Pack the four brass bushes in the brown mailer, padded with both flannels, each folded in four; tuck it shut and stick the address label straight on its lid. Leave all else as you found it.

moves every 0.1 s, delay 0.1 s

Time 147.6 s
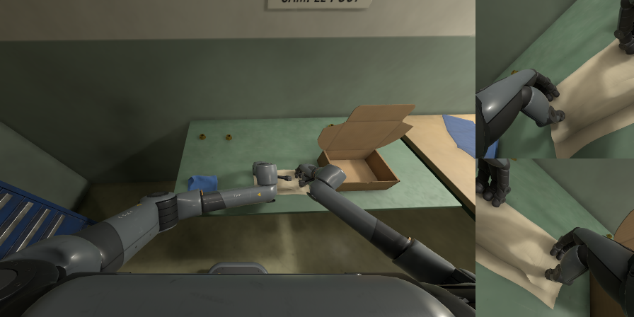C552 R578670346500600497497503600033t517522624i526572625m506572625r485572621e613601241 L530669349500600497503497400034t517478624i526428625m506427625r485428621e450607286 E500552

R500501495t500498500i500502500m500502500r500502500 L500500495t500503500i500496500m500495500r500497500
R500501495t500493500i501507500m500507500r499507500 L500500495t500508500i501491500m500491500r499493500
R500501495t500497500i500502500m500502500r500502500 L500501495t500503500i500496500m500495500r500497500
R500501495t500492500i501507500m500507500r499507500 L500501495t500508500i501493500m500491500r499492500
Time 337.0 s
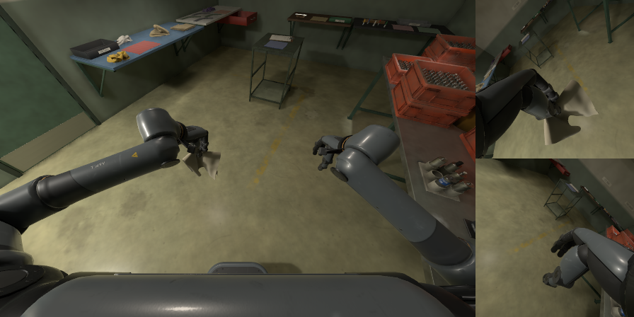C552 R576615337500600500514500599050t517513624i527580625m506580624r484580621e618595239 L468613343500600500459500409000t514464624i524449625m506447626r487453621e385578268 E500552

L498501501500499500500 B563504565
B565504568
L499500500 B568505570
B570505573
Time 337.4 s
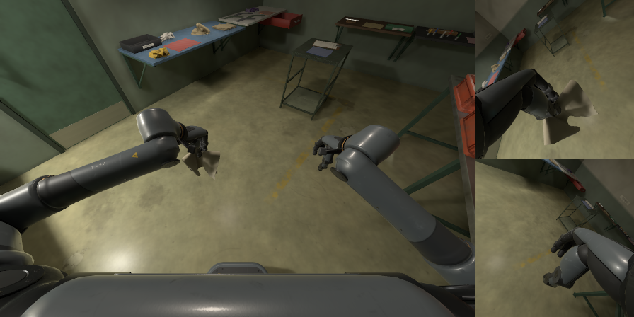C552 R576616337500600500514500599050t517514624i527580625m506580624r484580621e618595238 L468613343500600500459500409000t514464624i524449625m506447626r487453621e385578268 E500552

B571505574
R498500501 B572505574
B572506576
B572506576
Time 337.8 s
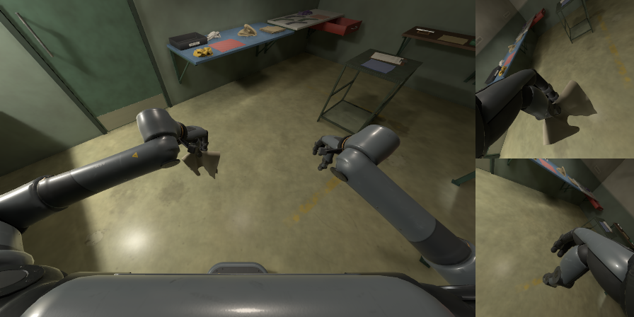C552 R576616336500600500514500599050t517514624i527580625m506580624r484580621e618595238 L468613343500600500459500409000t514464624i524449625m506447626r487453621e385578268 E500552

B572506575
B571506572
B569505571
B567505568
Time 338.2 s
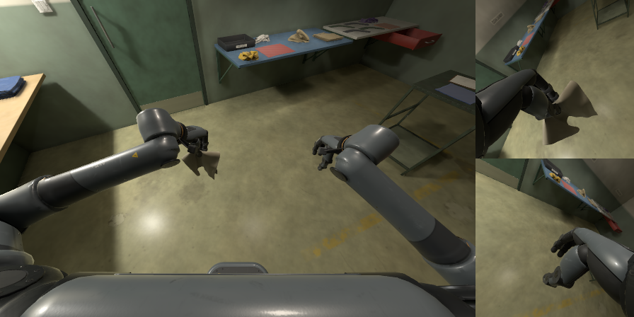C552 R576616337500600500514500599050t517514624i527580625m506580624r484580621e618595238 L468613343500600500459500409000t513464624i524449625m506447626r487453621e385578268 E500552

B564505566
B561505564
B558504558
B554504553
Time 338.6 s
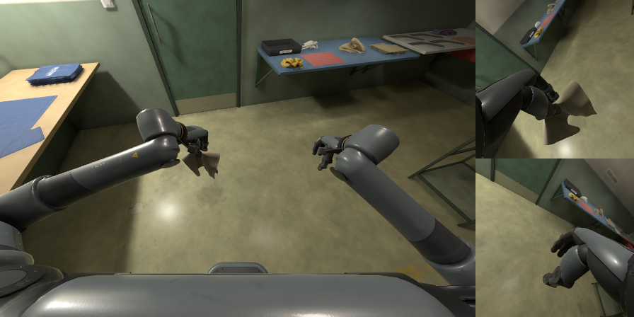C552 R576616336500600500514500599050t517514624i527580625m506580624r484580621e618595238 L468613343500600500459500409000t513463624i524449625m506447626r487453621e385578267 E500552

R500499499 B549503549
B545503544
L500499498 B540502537
R500499498 B535502532
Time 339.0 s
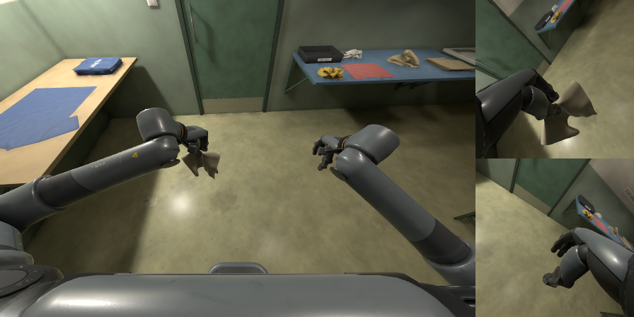C552 R576616336500600500514500599050t517514624i527580625m506580624r484580621e618595238 L468613343500600500459500409000t513463624i524449625m506447626r487453621e386578267 E500552

B529501525
R501499498 B524501519
L501499498 B518501513
R502499497 L502499498 B512501509
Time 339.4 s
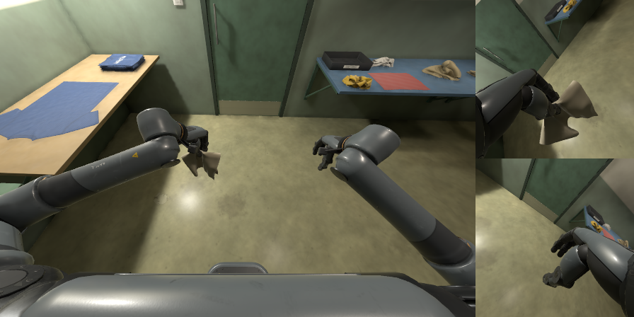C552 R576616336500600500514500599050t517514624i527580625m506580624r484580621e618595237 L469613343500600500459500409000t513463624i524449625m506447626r487453621e386578267 E500552

B505500503
R500499498 B503500502
R500499498 B506501507
B511501515
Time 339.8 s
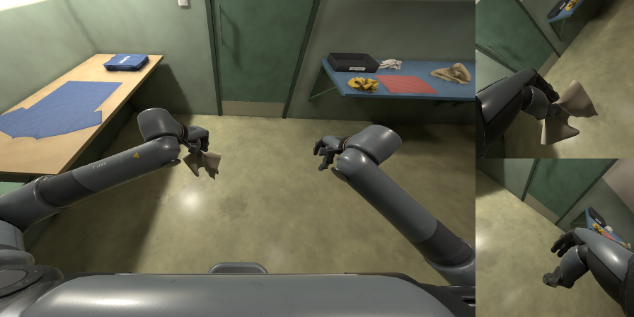C552 R577616336500600500514500599050t517513624i527580625m506580624r484580621e618595238 L469613343500600500459500409000t513463624i524449625m506447626r487453621e386579268 E500552

B518501521
R498501504 L498502503 B525501525
B530501527
B535501531
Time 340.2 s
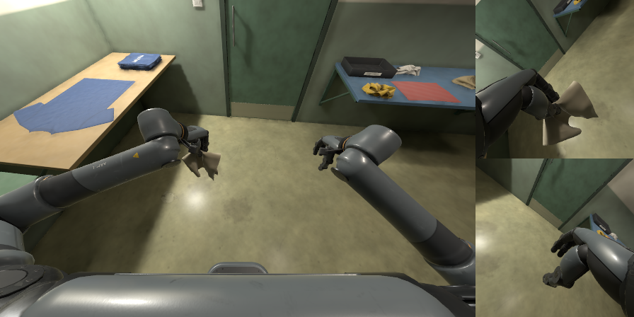C552 R576615337500600500514500599050t517513624i527580625m506580624r484580621e618595238 L469613343500600501459500409000t513463624i524449625m506447626r487453621e386579268 E500552

L500499500 B541501537
B546502544
B550502550
B554502555
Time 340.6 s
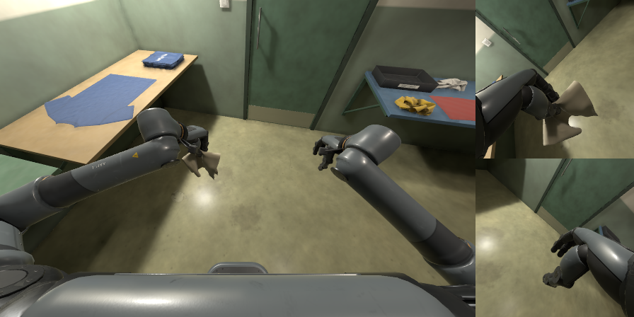C552 R576615337500600500514500599050t517513624i527580625m506580624r484580621e618595239 L469613343500600501459500409000t513463624i524449625m506447626r487453621e385578269 E500552

L498501501 B558502558
R499500500 B562503564
B565504569
R498500502 B567504572
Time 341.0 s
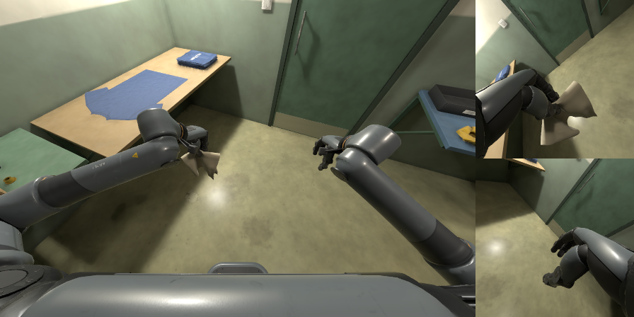C552 R576616337500600500514500599050t517513624i527580625m506580624r484580621e618595238 L468613343500600500459500409000t513463624i524449625m506446626r487453621e385578268 E500552

B569504573
B570505575
B572505577
B573505577
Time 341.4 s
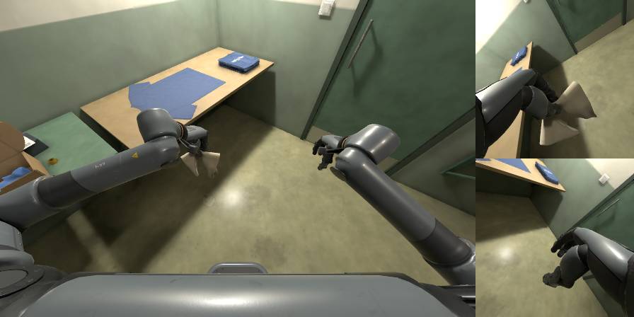C552 R576616337500600500514500599050t517513624i527580625m506580624r484580621e618595238 L468613343500600500459500409000t513463624i524449625m506446626r487453621e385578267 E500552

L498500500 B572505577
B571505578
B571505576
B570505573
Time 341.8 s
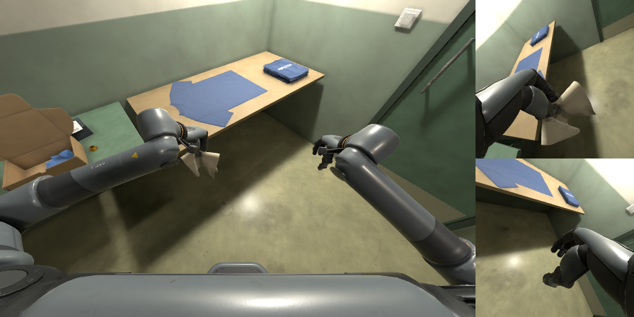C552 R576616337500600500514500599050t517514624i527580625m506580624r484580621e617595238 L468613343500600500459500409000t513463624i524449625m506446626r487453621e385578267 E500552

B567505572
B564505568
B561505564
B558504560
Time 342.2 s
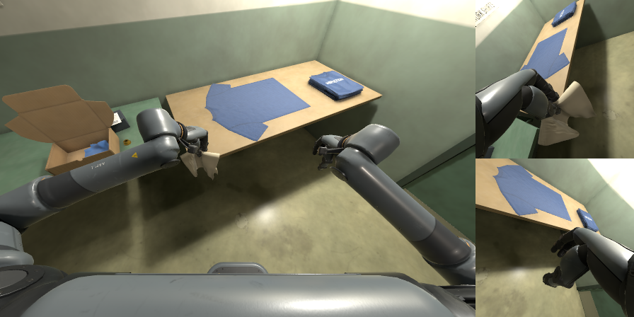C552 R576616336500600500514500599050t517514624i527580625m506580624r484580621e618595238 L468613343500600500459500409000t513463624i524449625m506446626r487453621e385578267 E500552

R499499498 B554504554
L500499499 B550503550
B546503545
B541502539
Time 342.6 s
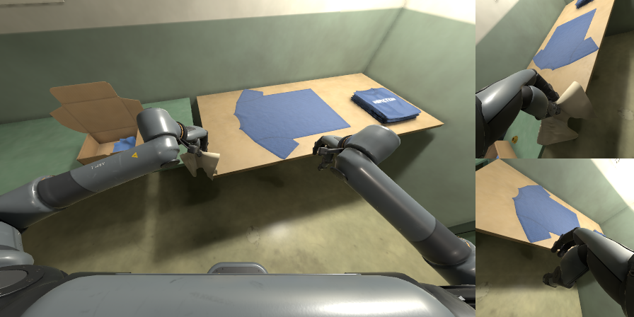C552 R576616336500600500514500599050t517514624i527580625m506580624r484580621e618595238 L468613343500600500459500409000t513463624i524449625m506446626r487453621e386578267 E500552

B535502532
R501499498 B529501526
L501499497 B523501520
B518501513
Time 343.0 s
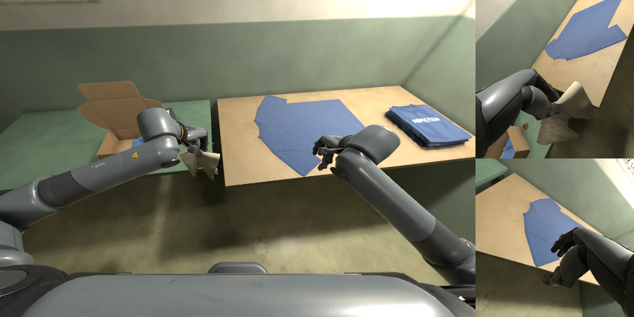C552 R576616336500600500514500599050t517514624i527580625m506580624r484580621e618595237 L469613343500600500459500409000t512463624i524449625m506446626r487453621e386578267 E500552

L502499498 B512500509
R501500498 B506500504
hold
hold
